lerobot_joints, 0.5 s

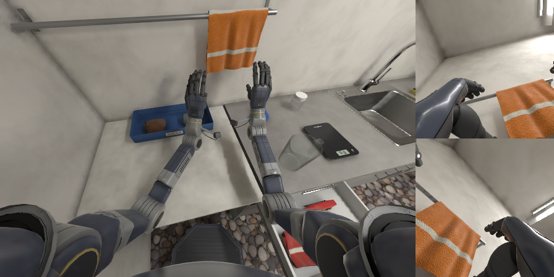R joints 10 30 -15 65 7 49 2, 675 -186 582, 96 8 28, -27 -3 96, 96, tips 15 -11 123, 21 103 125, 4 105 125, -13 106 121, -27 100 104. L joints -9 26 -19 69 18 51 -17, 626 14 572, 94 -21 27, 27 -6 -96, 96, tips 15 11 123, 21 -105 124, 4 -106 126, -12 -106 121, -28 -100 104. Torso joints 651. Base. Head 0 52. Camera 112 1 883, 61 0 -79, 0 -100 0
{"right_j1.pos": 10.0, "right_j2.pos": 29.6, "right_j3.pos": -15.2, "right_j4.pos": 65.3, "right_j5.pos": 6.6, "right_j6.pos": 49.4, "right_j7.pos": 1.5, "right_grip.pos": 100, "right_thumb_x.pos": 15.1, "right_thumb_y.pos": -11.1, "right_thumb_z.pos": 123.3, "right_index_x.pos": 20.9, "right_index_y.pos": 102.7, "right_index_z.pos": 125.2, "right_middle_x.pos": 3.8, "right_middle_y.pos": 105.4, "right_middle_z.pos": 125.5, "right_ring_x.pos": -12.8, "right_ring_y.pos": 106.0, "right_ring_z.pos": 121.3, "right_little_x.pos": -27.3, "right_little_y.pos": 100.3, "right_little_z.pos": 104.4, "left_j1.pos": -8.6, "left_j2.pos": 25.9, "left_j3.pos": -18.7, "left_j4.pos": 68.7, "left_j5.pos": 18.2, "left_j6.pos": 50.8, "left_j7.pos": -17.0, "left_grip.pos": 100, "left_thumb_x.pos": 15.1, "left_thumb_y.pos": 11.3, "left_thumb_z.pos": 123.3, "left_index_x.pos": 21.3, "left_index_y.pos": -104.9, "left_index_z.pos": 124.3, "left_middle_x.pos": 3.9, "left_middle_y.pos": -105.6, "left_middle_z.pos": 125.5, "left_ring_x.pos": -12.5, "left_ring_y.pos": -105.6, "left_ring_z.pos": 121.4, "left_little_x.pos": -27.7, "left_little_y.pos": -100.2, "left_little_z.pos": 104.5, "t1.pos": 650.6, "forward.pos": 0.0, "left.pos": 0.0, "turn_left.pos": 0.0, "pan.pos": 0.0, "tilt.pos": 51.9}

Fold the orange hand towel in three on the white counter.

{"right_j1.pos": 10.1, "right_j2.pos": 29.2, "right_j3.pos": -15.2, "right_j4.pos": 65.9, "right_j5.pos": 6.6, "right_j6.pos": 49.1, "right_j7.pos": 1.5, "right_grip.pos": 99, "right_thumb_x.pos": 14.9, "right_thumb_y.pos": -11.3, "right_thumb_z.pos": 123.7, "right_index_x.pos": 20.9, "right_index_y.pos": 104.7, "right_index_z.pos": 125.0, "right_middle_x.pos": 3.8, "right_middle_y.pos": 105.6, "right_middle_z.pos": 125.5, "right_ring_x.pos": -12.7, "right_ring_y.pos": 106.1, "right_ring_z.pos": 121.3, "right_little_x.pos": -28.5, "right_little_y.pos": 103.9, "right_little_z.pos": 102.3, "left_j1.pos": -8.6, "left_j2.pos": 25.6, "left_j3.pos": -18.8, "left_j4.pos": 69.3, "left_j5.pos": 18.2, "left_j6.pos": 50.6, "left_j7.pos": -17.1, "left_grip.pos": 100, "left_thumb_x.pos": 15.2, "left_thumb_y.pos": 10.9, "left_thumb_z.pos": 123.7, "left_index_x.pos": 21.2, "left_index_y.pos": -104.9, "left_index_z.pos": 124.3, "left_middle_x.pos": 3.9, "left_middle_y.pos": -105.8, "left_middle_z.pos": 125.5, "left_ring_x.pos": -12.4, "left_ring_y.pos": -106.2, "left_ring_z.pos": 121.1, "left_little_x.pos": -28.5, "left_little_y.pos": -103.4, "left_little_z.pos": 102.4, "t1.pos": 650.6, "forward.pos": 51.8, "left.pos": 9.9, "turn_left.pos": -2.0, "pan.pos": 0.1, "tilt.pos": 51.9}
